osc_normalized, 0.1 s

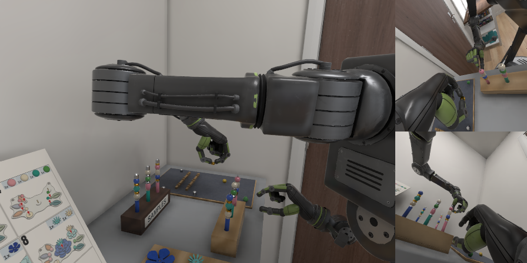R 315 137 60, 41 87 -26, 27 15 95, 15, tips 15 26 125, 15 68 125, 7 43 74, -10 40 66, -22 39 60. L 410 264 146, 0 1 -100, 0 100 1, 1, tips 18 -34 106, 19 -56 108, 6 -44 64, -10 -42 57, -22 -41 52. Base. Camera -271 478 404, 95 -23 -21, -22 -97 3

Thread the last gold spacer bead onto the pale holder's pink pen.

[0.000, 0.000, 0.000, 0.000, 0.000, 0.000, 0.70, 0.000, 0.000, 0.000, 0.000, 0.000, 0.000, 0.000, 0.000, 0.000, 0.000, 0.000, 0.000, 0.000, 0.000, 0.000, -0.092, -0.055, 0.032, 0.012, 0.004, -0.113, 1.00, 0.000, 0.000, 0.000, 0.000, 0.000, 0.000, 0.000, 0.000, 0.000, 0.000, 0.000, 0.000, 0.000, 0.000, 0.000, 0.000, 0.000, 0.000]
